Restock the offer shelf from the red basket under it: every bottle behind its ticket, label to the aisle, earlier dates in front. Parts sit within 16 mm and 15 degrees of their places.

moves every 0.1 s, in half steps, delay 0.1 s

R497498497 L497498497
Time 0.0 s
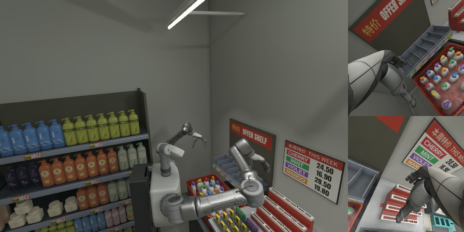C515 R630677526500600500600500509104t509490633i525612635m507613635r489613631e586652438 L545680643500600500400500491104t509510633i525388635m506387635r489387631e456689650

hold
Rr500489501
Rr499455493
Ri501500500r499437468
Rr500446443
Rr501475449
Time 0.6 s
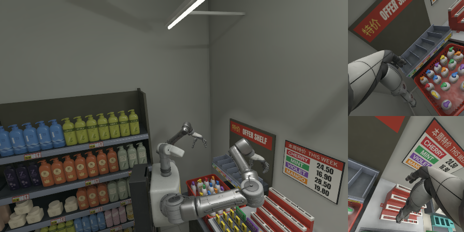C515 R630677526500600500600500509104t509490633i525612635m507613635r488556612e586652438 L545680643500600500400500491104t509510633i525388635m506387635r489387631e456689650

Rr501495472
hold
hold
L499496498
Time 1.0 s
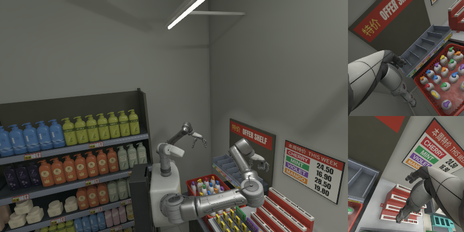C515 R630677526500600500600500509104t509490633i526612635m507613635r489543572e586652438 L545680643500600500400500491104t509510633i525388635m506387635r489387631e456689650

L501494496499502498500
L504490491498504494500
L508484485496506493500
L511476480495508489500
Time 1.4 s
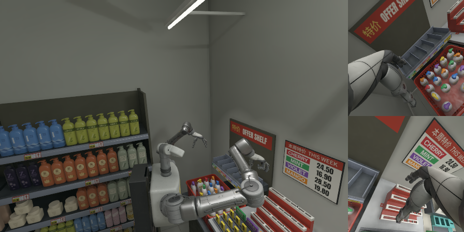C515 R630677526500600500600500509104t509490633i526612635m507613635r489543572e586652438 L546678642503600498400503493104t509510633i525388635m506387635r489387631e457689650

L516470475494510485500e519512503
L517462470491514482500e526516503
L520456466490516480500e532512504
L520446461489518476500e532508504
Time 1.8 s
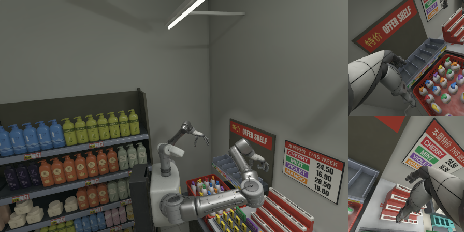C515 R630677526500600500600500509104t509490633i526612635m507613635r489543572e586652438 L551671636514599492401514502104t509510633i525388635m506387635r489387631e462691650

L521438455486522473500e534510503
L517430450486524471500e540510503
L514422444485526467500e544510502
L508412440484530465500e551510503
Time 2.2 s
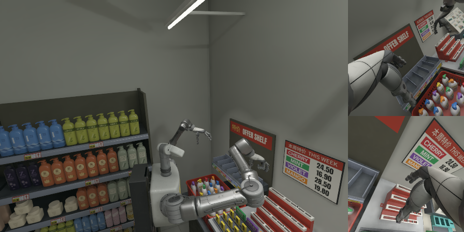C515 R630677526500600500600500509104t509490633i526612635m507613635r489543572e586652438 L555657625532592479408535516104t509510633i525388635m506387635r489387631e470692651

L501402435484532463500e554506502
L490396432483534461500e558504500
L478388429482538457500e566502498
L465384427479540456500e572500497
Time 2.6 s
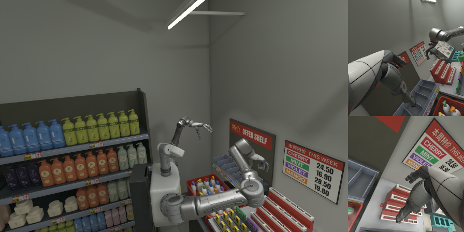C515 R630677526500600500600500509104t509490633i526612635m507613635r489543572e586651438 L555635611548578459427561531104t509510633i525388635m506387635r489387631e482692651

L452378430479542456500e571496495
L438378440476542457500e575494492
L425378454472542458500e582494488
L416382475467544462500e593496483
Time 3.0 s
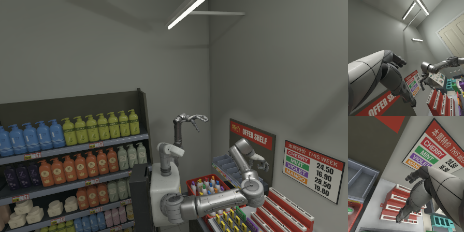C515 R630677526500600500600500509104t509490633i526612635m507613635r489543572e586651438 L543609598552553433460584536104t509510633i525388635m506387635r489387631e497689650

L413386499461546465500e601492476
L413394522457548471500e611490467
L414402540454554475500e614482460
L419412553455558481500e617474451
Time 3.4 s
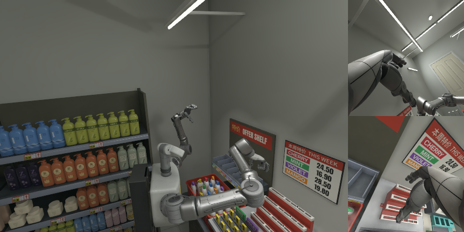C515 R630677526500600500600500509104t509490633i526612635m507613635r489543572e586651438 L524585601533520408489598517104t509510633i525388635m506387635r489387631e518686644

L428420561460564484500e622462439
L437428565465568485500e620446431
L447432562471572485500e614438423
L456434558478576487500e603426415
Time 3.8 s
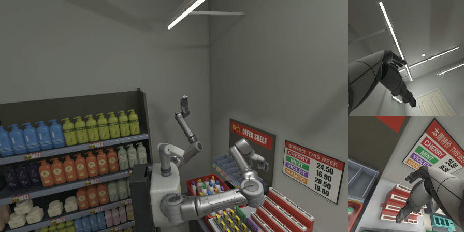C515 R630677526500600500600500509104t509490633i526612635m507613635r489543572e586651438 L509569615488494401503600494104t509510633i525388635m506387635r489387631e541675631

L465434553486578487500e589412411
L473434545492580488500e580402401
L482430534499578488500e566396395
L489426522505578488500e550390395
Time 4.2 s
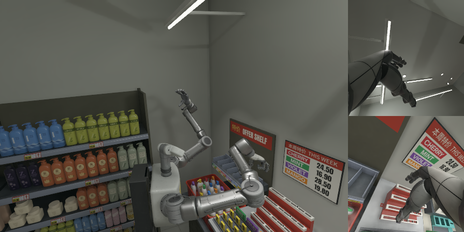C515 R630677526500600500600500509104t509490633i526612635m507613635r489543572e586651438 L501556626437492423506599485104t509510633i525388635m506387635r489387631e556654611

L492422510511576487500e535390393
L493418498517574487500e520388391
L491412484521570486500e505390391
L490410470525566487500e492396394
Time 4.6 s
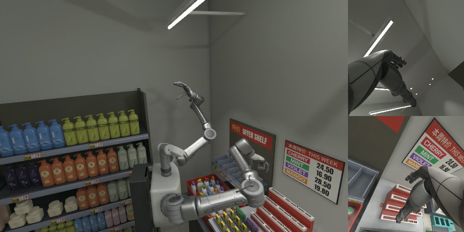C515 R630677526500600500600500509104t509490633i526612635m507613635r489543572e586651438 L499540629407507465510599493104t509510633i525388635m506387635r489387631e560630589

L484408457529562486500e480402398
R498498499 L477408448531558485500e468410401
L470408438532554487500e461416405
L464410431532548487500e454426409
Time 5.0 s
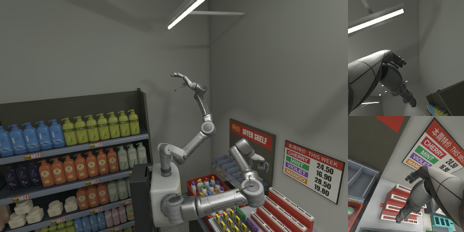C515 R630677526500600500600500509104t509490633i526612635m507613635r489543572e586651439 L495521621403520510521597508104t509510633i525388635m506387635r489387631e553610569

L459416426534544487500e450434416
L454422424534540487500e448442423
L451428422532536487500e449450429
L450436423530532488500e451458435
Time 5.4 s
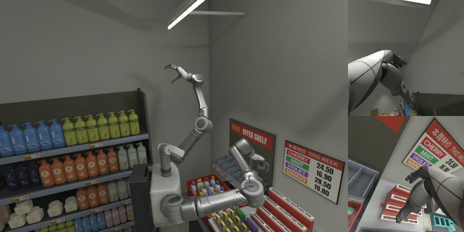C515 R630677526500600500600500509104t509490633i526612635m507613635r489543572e586651439 L487505607413524543536591522104t509510633i525388635m506387635r489387631e541596552

L448444425528528488500e453466442
L450452431526524489500e455472450
L452460439523520492500e459478457
L456468446519516493500e465484464
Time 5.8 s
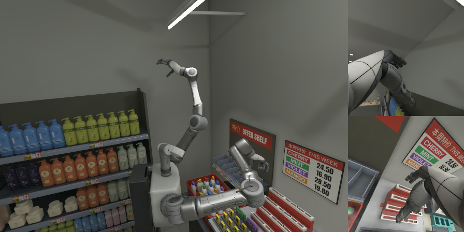C515 R630677526500600500600500509104t509490633i526612635m507613635r489543572e586651439 L477495594424521562548582530104t509510633i525388635m506387635r489387631e531589541

L462474454517512493500e472488473
L470480465513508494500
L479488475508506498500
L486494485504504499500
